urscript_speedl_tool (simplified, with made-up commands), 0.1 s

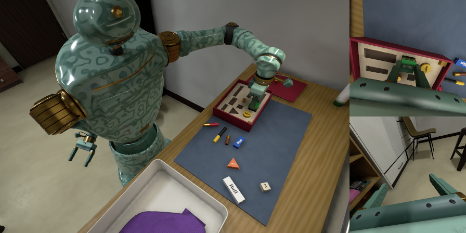R -639 870 470, -33 28 -90, -93 4 36, 110. L 304 560 550, 0 100 0, -63 0 -78, 35. Base. Camera 1367, -7 74 66, 100 9 0

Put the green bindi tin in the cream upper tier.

right: speedl(in_tool([0.000, 0.000, 0.000, 0.00, 0.00, 0.00]), a=5)
right: rq_move(0)
left: speedl(in_tool([0.001, 0.000, 0.012, 0.00, 0.00, 0.00]), a=5)
left: rq_move(188)
set_base([0.000, 0.000, 0.00])
